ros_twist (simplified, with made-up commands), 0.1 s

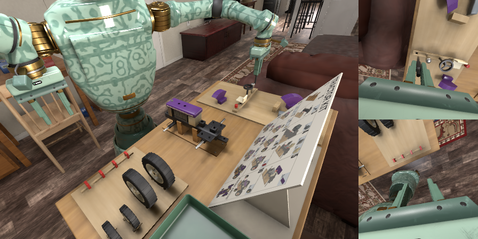R 386 -241 232, 1 0 -100, 17 -99 0, 47. L 386 569 120, 1 0 -100, 33 -94 0, 12. Base. Camera 917 -126 498, -71 34 -61, 50 86 -9

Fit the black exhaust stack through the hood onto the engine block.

right_twist: {linear: {x: 0.000, y: 0.000, z: 0.000}, angular: {x: 0.00, y: 0.00, z: 0.00}}
right_gripper: {position: 0.047}
left_twist: {linear: {x: 0.015, y: -0.140, z: 0.118}, angular: {x: 0.00, y: 0.00, z: 0.00}}
left_gripper: {position: 0.000}
cmd_vel: {linear: {x: 0.000, y: 0.000}, angular: {z: 0.00}}
